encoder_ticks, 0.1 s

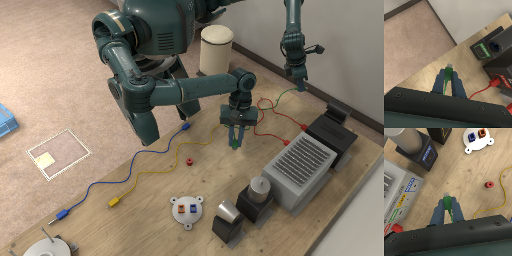R joints 97 23 -98 92 -103 93 -63, 521 -118 886, 24 -26 -93, -74 -67 -1, 17. L joints 109 47 -115 104 -103 80 -79, 514 277 883, 28 26 -92, 69 -72 1, 17. Torso joints 301. Base. Camera 852 -657 1653, -46 47 -75, 70 72 2
3148,2314,931,3098,876,3109,1327,17,3284,2588,744,3236,875,2959,1154,17,301,0,0,2048

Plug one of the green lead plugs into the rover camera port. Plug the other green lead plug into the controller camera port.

3143,2258,936,3046,857,3054,1179,0,3274,2592,755,3202,872,2899,983,0,301,0,0,2048
